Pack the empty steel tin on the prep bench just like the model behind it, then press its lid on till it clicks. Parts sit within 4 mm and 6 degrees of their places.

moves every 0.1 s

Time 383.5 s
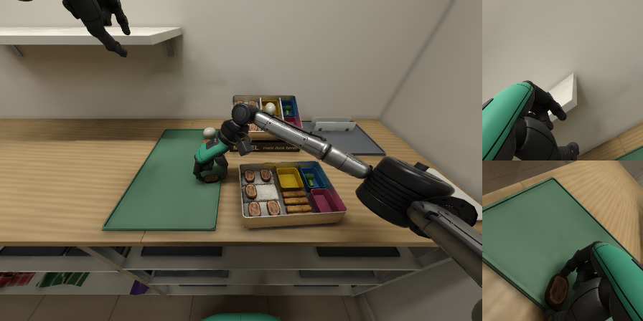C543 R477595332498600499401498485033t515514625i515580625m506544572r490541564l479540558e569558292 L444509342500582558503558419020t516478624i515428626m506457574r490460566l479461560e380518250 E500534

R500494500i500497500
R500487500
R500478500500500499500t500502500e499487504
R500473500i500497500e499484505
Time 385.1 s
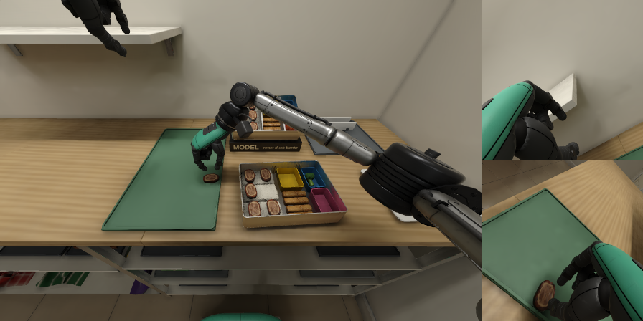C543 R477583332499600499401499485009t515529625i515562626m506544574r490540566l479539560e569552294 L444509342500582558503558419020t516478624i515428626m506457574r490460566l479461560e380518249 E500534

R500489500t500505500i501494500
R500486499t499500500i500499500
R499489500t500493500i499510500
R497495500t500487500i499516500
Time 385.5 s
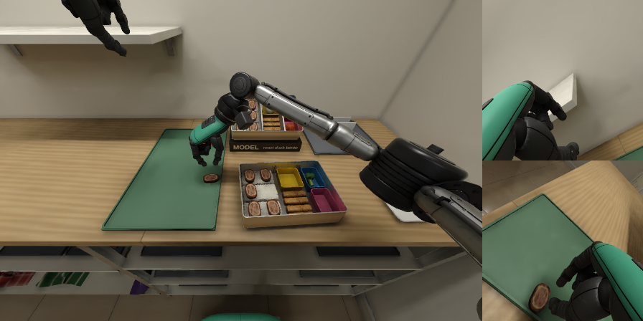C543 R477579332499600499401499485011t515528625i515564626m506544575r490540566l479539560e569550294 L444509342500582558503558419020t516478624i515428626m506457574r490460566l479461560e380518250 E500534

R496499501t500483500i499520500
Rt500483500i500518500
R500500500
hold
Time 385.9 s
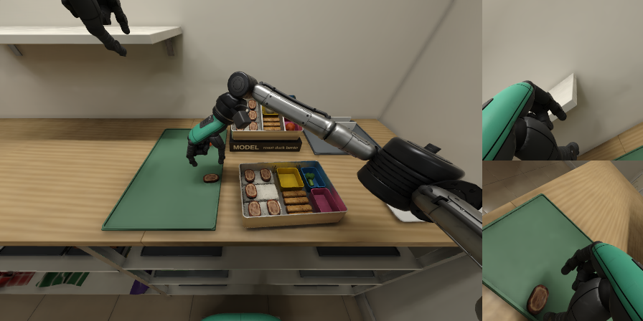C543 R476579332499600499401499485039t515510625i515584626m506544575r490540566l479539560e568549294 L444509342500582558503558419020t516478624i515428626m506457574r490460566l479461560e380518249 E500534

hold
hold
hold
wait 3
R502505500499500501500
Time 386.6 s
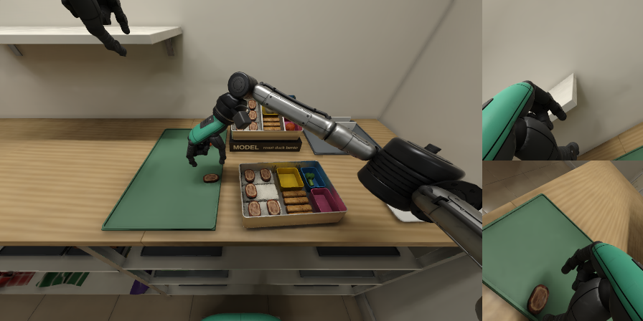C543 R476579332499600499401499485041t515508625i515585626m506544575r490540566l479539560e568550294 L444509342500582558503558419020t516478624i515428626m506457574r490460566l479461560e380518250 E500534

R504512499
R503519499
R501522500
R500524500
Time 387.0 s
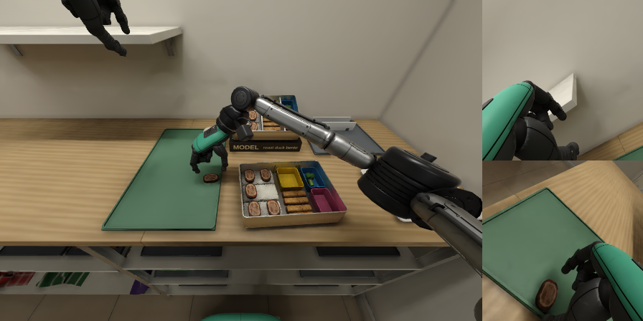C543 R477587332498600498401498485041t515508625i515585626m506544575r490540566l479539560e569553293 L444509342500582558503558419020t516478624i515428626m506457574r490460566l479461560e380518249 E500534

R500524500
R500519499
R500513499
R500506500
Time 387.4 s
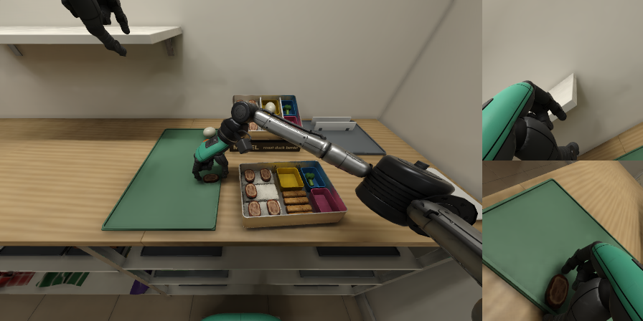C543 R477594331498600498401498485041t515508625i515585626m506544575r490540566l479539560e569557292 L444509342500582558503558419020t516478624i515428626m506457574r490460566l479461560e380518249 E500534

hold
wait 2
Rt500504500i500497500
hold
Ri500496500
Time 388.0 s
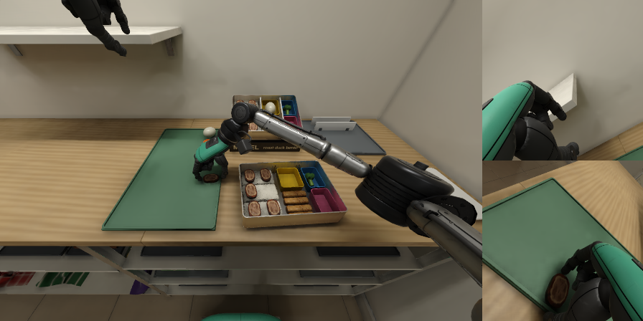C543 R477594332498600498401498485037t515512625i515583626m506544575r490540566l479539560e569557292 L444509342500582558503558419020t516478624i515428626m506457574r490460566l479461560e380518250 E500534

Rt500503500i500496500
Rt500503500i500496500
Rt500503500i500496500
Rt500503500i500495500
Rt500499500i500495500
Rt500501500i500498500
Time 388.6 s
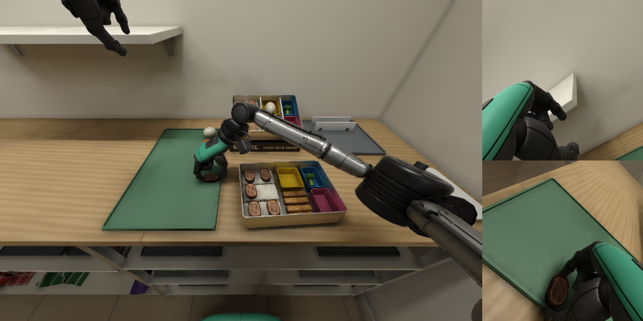C543 R477594332498600498401498485033t515513625i515579626m506544574r490540566l479539559e569557292 L444509342500582558503558419020t516478624i515428626m506457574r490460566l479461560e380518250 E500534

Rm500500498r500501499l500501499
Rr500501498
Rt500503499i500497499m500500498l500501498
Rm500500498
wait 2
Rl501500500
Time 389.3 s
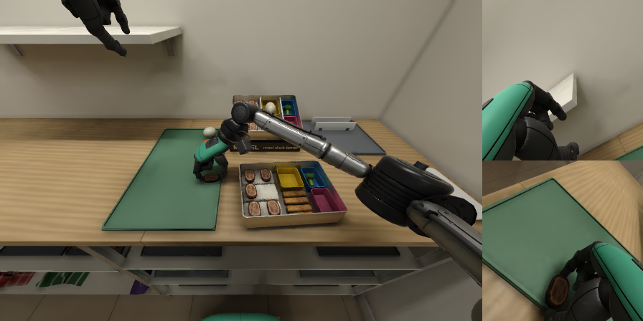C543 R477594332498600498401498485032t515515624i515578625m506544571r490541564l478540557e569557292 L444509342500582558503558419020t516478624i515428626m506457574r490460566l479461560e380518250 E500534

R500498500
R500492500t500501500
R501491500
Rt500501500i500497500
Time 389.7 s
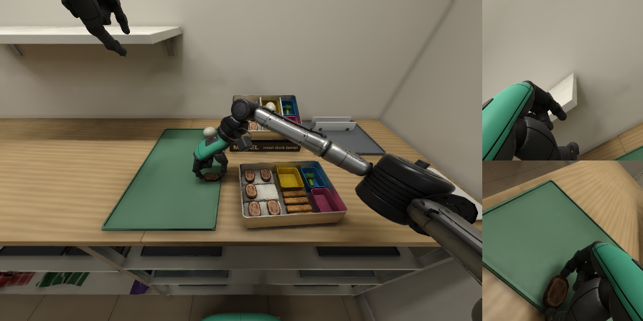C543 R477592332498600498401498485030t515516624i515577625m506544571r490541564l479540558e569557292 L444509342500582558503558419020t516478624i515428626m506457574r490460566l479461560e380518249 E500534

hold
R500500499
hold
hold
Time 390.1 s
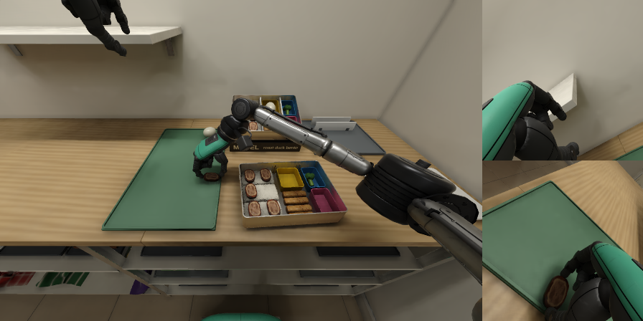C543 R477592332498600498401498485029t515516624i515577625m506544571r490541564l479540558e569557292 L444509342500582558503558419020t516478624i515428626m506457574r490460566l479461560e380518249 E500534

Rt500501500r500500499
hold
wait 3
R500494500
R500488500
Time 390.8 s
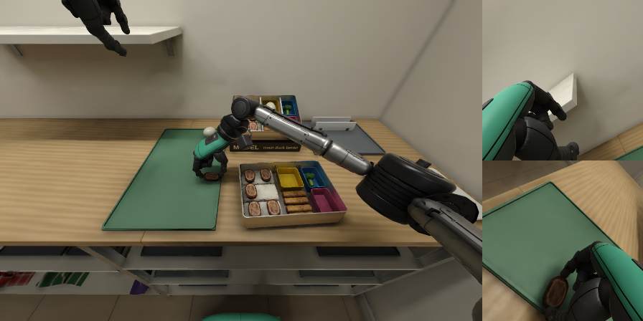C543 R477590332498600498401498485028t515517624i515576625m506544571r490541563l479540557e569556292 L444509342500582558503558419020t516478624i515428626m506457574r490460566l479461560e380518249 E500534

R500480500t500501500i500498500
R500476499500500499500i500498500
R500474499
R499477500t500497500i500505500m500500502r500500502l500500502
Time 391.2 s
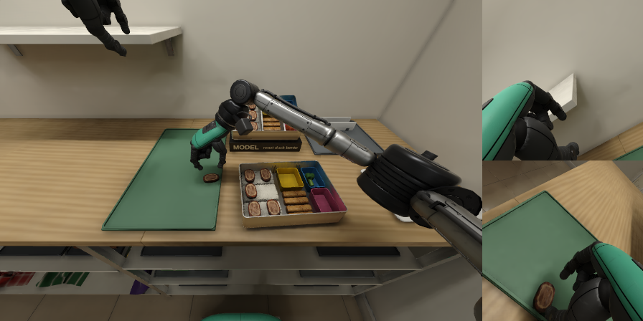C543 R477581331499600498401499485027t515518624i515574625m506544571r490541563l479540557e568552294 L444509342500582558503558419020t516478624i515428626m506457574r490460566l479461560e380518250 E500534

R498485501500503500500t500491500i500511500
R497494502500506500500m500500503r500500502
R497499502500507500500r500500501l500499501
R498500502500506500500
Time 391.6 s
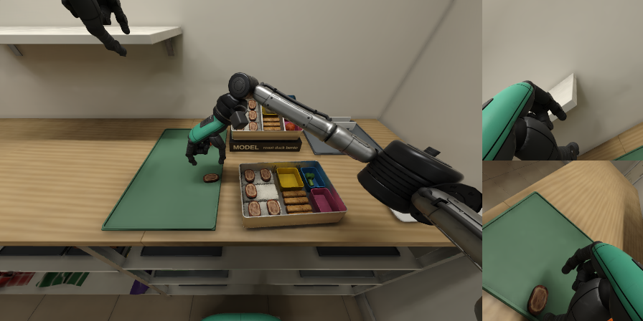C543 R476579332499600498400499492040t515509624i515585625m506544574r490540566l479539560e568551294 L444509342500582558503558419020t516478624i515428626m506457574r490460566l479461560e380518249 E500534

R499500501
hold
hold
R501502500501498500500
R503505499501496500500
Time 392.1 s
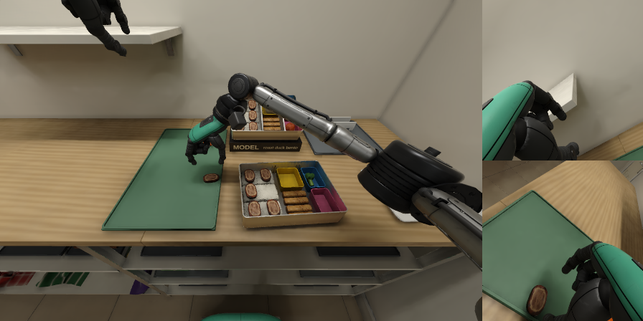C543 R476579332499600499400499493041t515508624i515585625m506544574r490540566l478539560e568551294 L444509342500582558503558419020t516478624i515428626m506457574r490460566l479461560e380518249 E500534

R504508499500494501500
R504510499500494501500
R502515499500496500500
R501521499500498500500
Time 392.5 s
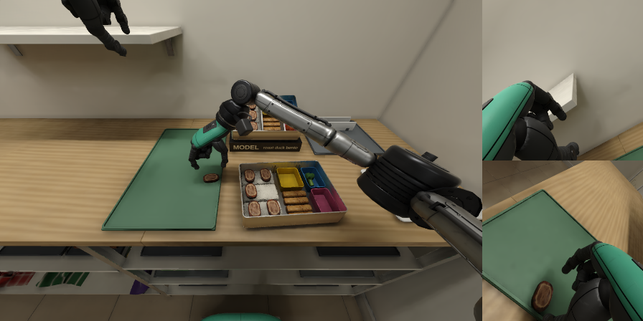C543 R477583332498600499401498486041t515508624i515585625m506544574r490540566l478539560e569553293 L444509342500582558503558419020t516478624i515428626m506457574r490460566l479461560e380518249 E500534

R500524500e502508497
R500524500
R500518500
R500514499
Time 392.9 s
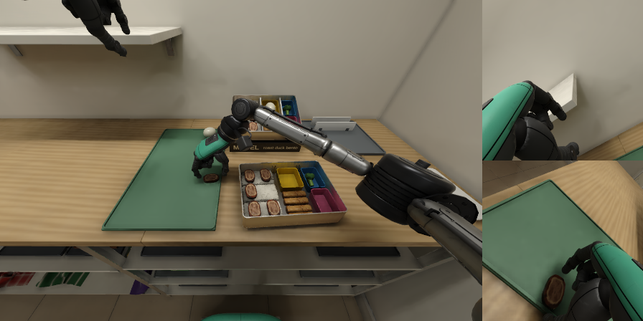C543 R477593332498600499401498485041t515508624i515585625m506544574r490540566l478539560e569557292 L444509342500582558503558419020t516478624i515428626m506457574r490460566l479461560e380518250 E500534

R500507500
hold
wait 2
Rt500504500i500496500
Rt500506500i500494500
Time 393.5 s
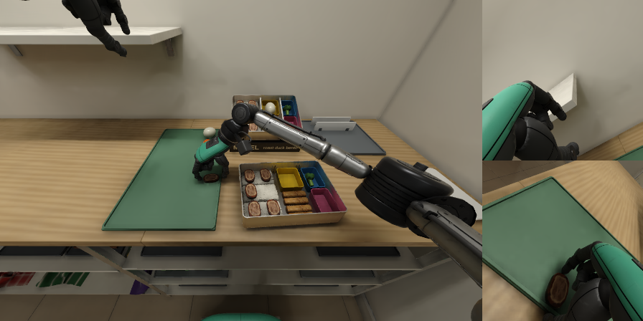C543 R477594332498600499401498485040t515509624i515585625m506544574r490540566l478539560e569558292 L444509342500582558503558419020t516478624i515428626m506457574r490460566l479461560e380518250 E500534

hold
Rt500505500i500494500
Ri500495500
Rt500498500i500495500
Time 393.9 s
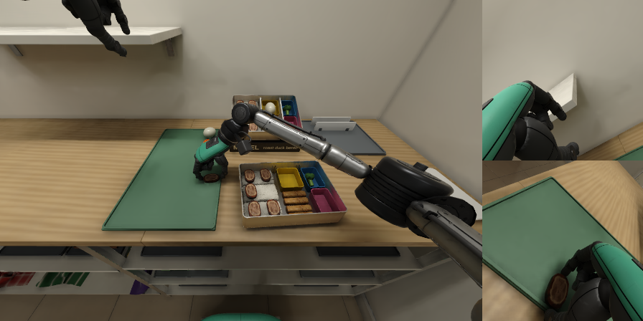C543 R477594332498600499401498485033t515514624i515580625m506544574r490540566l478539560e569558292 L444509342500582558503558419020t516478624i515428626m506457574r490460566l479461560e380518250 E500534

Ri500495500
R500500500t500500501i501500500
Rt500503500i501498500m500500499l501500499
Rm500500498r500500499l501500498
Ri500498500r500500498
Rm500500498
Rl500501499
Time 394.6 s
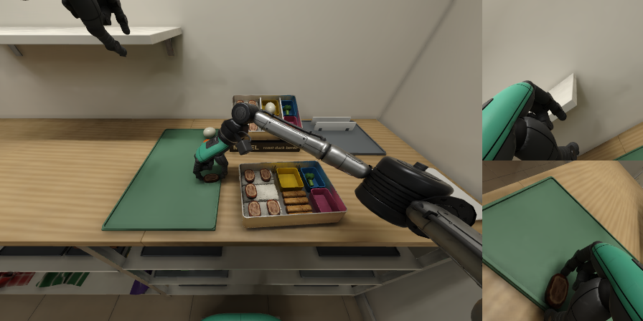C543 R477594332498600499401498485033t515514624i515580625m506544572r490540564l479539558e569558292 L444509342500582558503558419020t516478624i515428626m506457574r490460566l479461560e380518250 E500534

R500499500
R500494500
R500488500t500502500i500497500
R500479500500500499500
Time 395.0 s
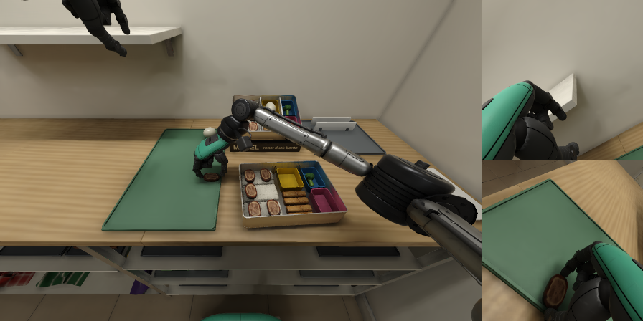C543 R477591332498600499401498485030t515515624i515578625m506544572r490540564l479540557e569557292 L444509342500582558503558419020t516478624i515428626m506457574r490460566l479461560e380518249 E500534

R500474500t500502500
R500481499t500502500i500498500
R500492500t500502500
Rt500502500i500497500m500500503r500500502l500499502
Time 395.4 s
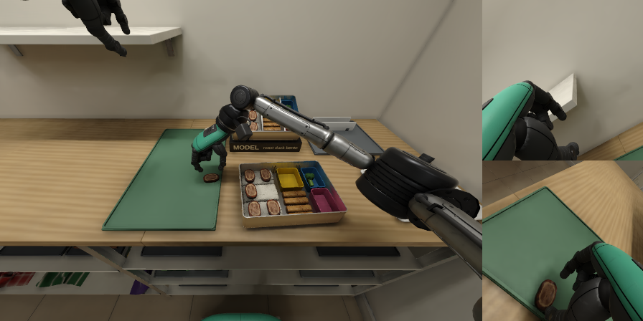C543 R477585332499600499401499485027t515517624i515576625m506544572r490540564l479540557e568554293 L444509342500582558503558419020t516478624i515428626m506457574r490460566l479461560e380518250 E500534

Rt500504500i500495500
Rr500500502
Rt500504500i500495500
Rt500503500i500495500
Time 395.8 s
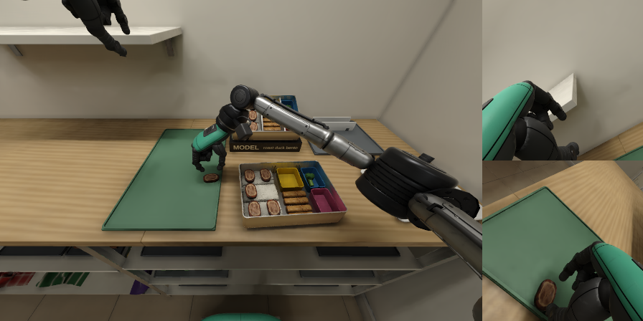C543 R477585332499600499401499485021t516521624i515571625m506544574r490540566l479539559e568554293 L444509342500582558503558419020t516478624i515428626m506457574r490460566l479461560e380518250 E500534

Rt500503500i500495500
Rt500503500i500495500
R500499500t499504500i500495500
R500495500i500495500
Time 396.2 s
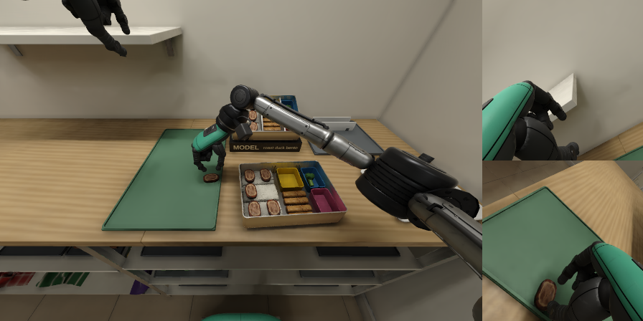C543 R477585332499600499401499485014t515525624i515565625m506544574r490540566l479539559e568554293 L444509342500582558503558419020t516478624i515428626m506457574r490460566l479461560e380518249 E500534

R500490500t499504500i500495500
R500486499t500504500i500495500
R500484499t500499500i499504500
R498488500500499500500t500492500i499512500
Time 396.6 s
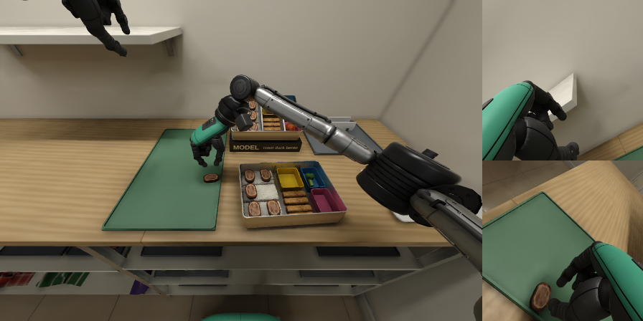C543 R477579332499600499401499485011t515527624i515563626m506544575r490540566l479539559e568552294 L444509342500582558503558419020t516478624i515428626m506457574r490460566l479461560e380518250 E500534

R497494500500497499500t500486500i499518500
R497499500t500483500i500519500
R498500500500499500500t500487500i500514500
hold
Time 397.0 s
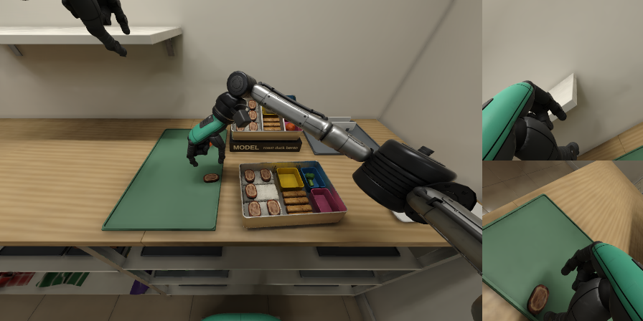C543 R476579332500600499402499483039t515510624i515584626m506544575r490540566l479539559e566551294 L444509342500582558503558419020t516478624i515428626m506457574r490460566l479461560e380518249 E500534

hold
R503505499500501501500
R505512499500501502500
R504520500
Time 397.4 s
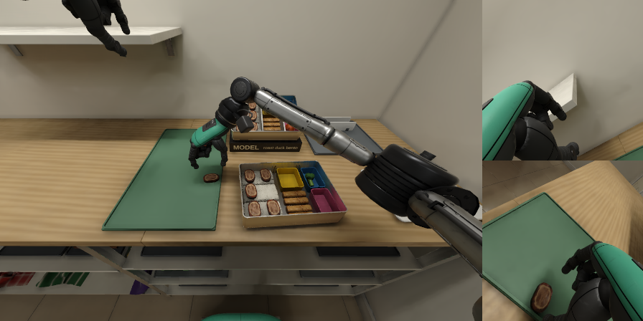C543 R477582332498600499401498484041t515508624i515585626m506544575r490540566l479539559e568552294 L444509342500582558503558419020t516478624i515428626m506457574r490460566l479461560e380518250 E500534

R502523500
R500524500
R500523499
R500519499
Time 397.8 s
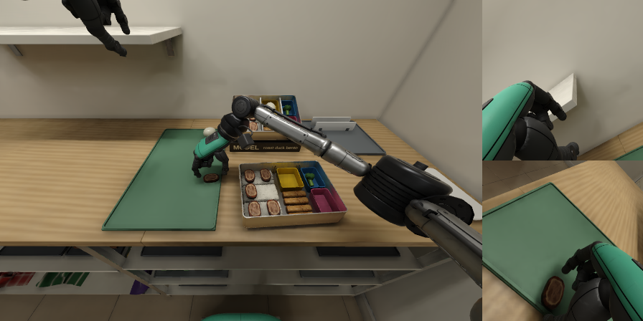C543 R477592332498600499401498484042t515508624i515585626m506544575r490540566l479539559e568557292 L444509342500582558503558419020t516478624i515428626m506457574r490460566l479461560e380518249 E500534

R500513500
R500506500
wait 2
R500500500
Rt500504500i500499500
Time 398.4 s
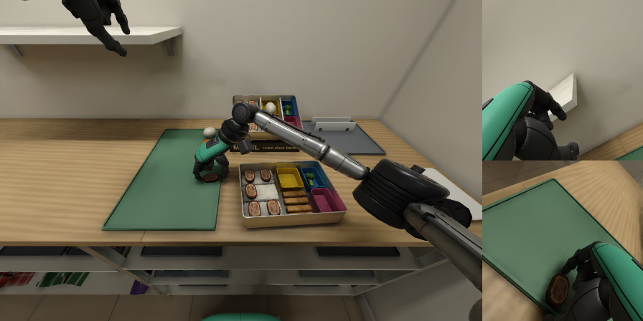C543 R477594332498600499401498484041t515508624i515585626m506544575r490540566l479539559e568559292 L444509342500582558503558419020t516478624i515428626m506457574r490460566l479461560e380518250 E500534

Rt500506500i500496500
hold
Rt500504500i500496500
Rt500503500i500496500
Rt500503500i500496500
Rt500498500i500496500
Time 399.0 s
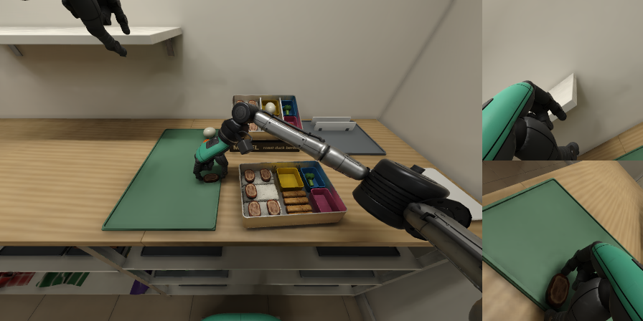C543 R477594332498600499401497484033t515514624i514581626m506544575r490540566l479539559e568559292 L444509342500582558503558419020t516478624i515428626m506457574r490460566l479461560e380518250 E500534

Ri500495500
R500501500
Ri500494500
R501501500i501494500
hold
Rt501502500i501497499
Rt501503500i501496499m500500499r500500499l500500499
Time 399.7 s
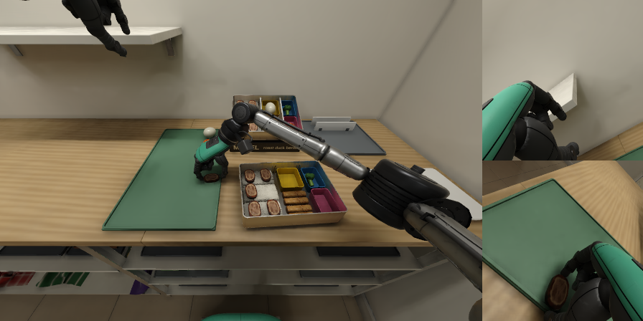C543 R477594332497600499401497484034t515512624i515579626m506544574r490540566l479539559e568559292 L444509342500582558503558419020t516478624i515428626m506457574r490460566l479461560e380518250 E500534

Rm500500498r500500498
Rt500502500m500500497l500501498
hold
hold
R501495500
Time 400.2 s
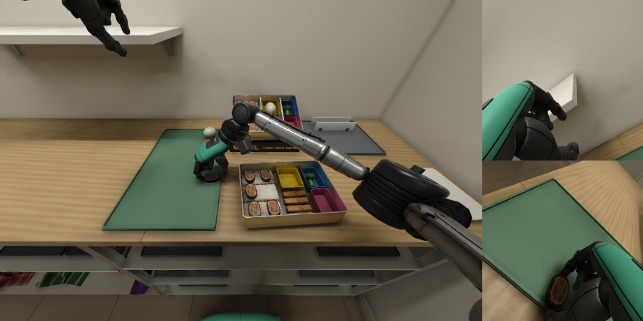C543 R477594332498600499401497484033t515514624i515579625m506544571r490540564l478540557e568559292 L444509342500582558503558419020t516478624i515428626m506457574r490460566l479461560e380518250 E500534

R501488500r500500499
R500478500500500499500e500486504
R500473500i500497500
R500476500t500501500i500498500
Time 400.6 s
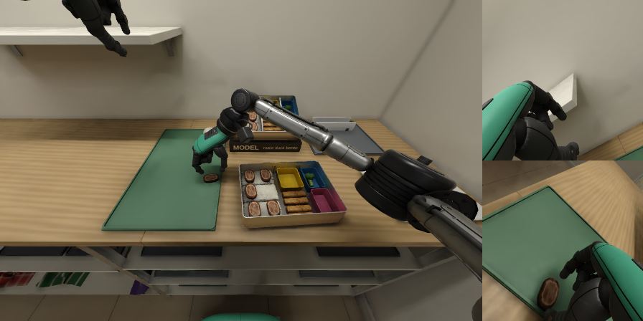C543 R477586332499600499401498484030t515515624i515575625m506544571r490540563l478540557e568555293 L444509342500582558503558419020t516478624i515428626m506457574r490460566l479461560e380518250 E500534

R499487499500500499500t500502500i500498500
Rt500503500m500500503r500500503l501499502
R500500500t500505500i500496500
R500500500t500505500
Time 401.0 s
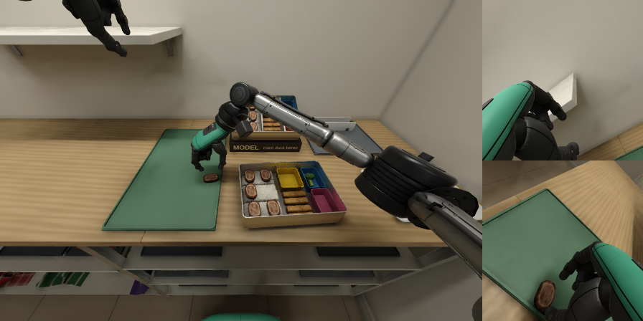C543 R477584332500600499401499484025t515518624i515572625m506544574r490540566l479539559e568553294 L444509342500582558503558419020t516478624i515428626m506457574r490460566l479461560e380518249 E500534

Rt500505500i500496500l500500501
Rt500504500i500496500
Rt500504500
Rt500504500i500497500
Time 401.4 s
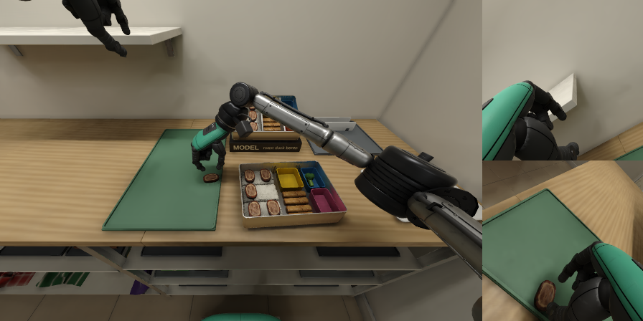C543 R477584332500600499401499484018t515523624i516568625m506544574r490540566l479539560e568553294 L444509342500582558503558419020t516478624i515428626m506457574r490460566l479461560e380518250 E500534

Rt499504500i499497500
R500498500t499504500i499497500
R500495499t500504500i500496500
R500491499t500505500i500496500
